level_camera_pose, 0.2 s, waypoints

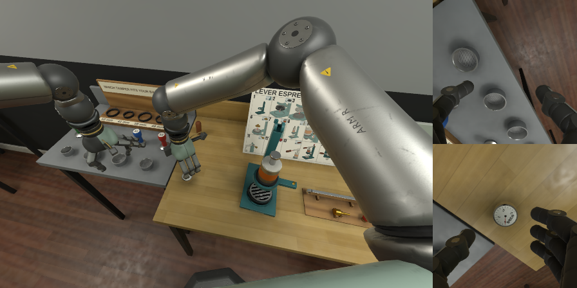R -116 541 377, 0 100 -1, 58 -1 -81, 66, tips 0 -45 145, 23 38 147, 0 38 147, -23 39 146. L -361 495 370, -1 100 3, -69 1 -73, 74, tips 0 47 145, 23 -102 129, 0 -45 146, -23 -101 131. Base. Camera 642, 0 74 67, 100 0 0
R471635344500600499558499419066t500500500i500500500m500500500r500500500 L410624343499600503431501427074t500500500i500500500m500500500r500500500 B500500500

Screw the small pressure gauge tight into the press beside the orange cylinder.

R471638344500600499558499419060t500506500i500495500m500495500r500495500 L410624343499600503431501427075i500500499m500499500r500498498
